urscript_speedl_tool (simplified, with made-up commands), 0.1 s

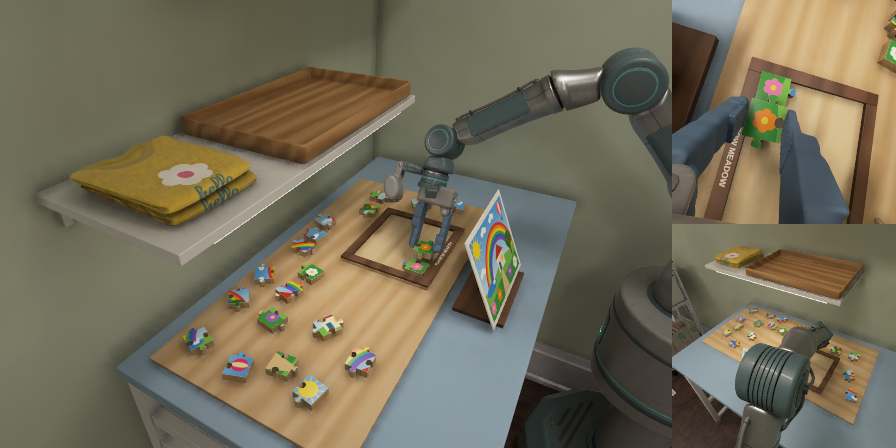R 189 632 899, -26 88 -41, -85 0 53, 44. Base. Camera 694, -1 54 84, 100 1 0

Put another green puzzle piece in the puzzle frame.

speedl(in_tool([-0.006, -0.001, 0.031, 0.00, 0.00, 0.00]), a=5)
rq_move(158)
set_base([0.000, 0.000, 0.00])
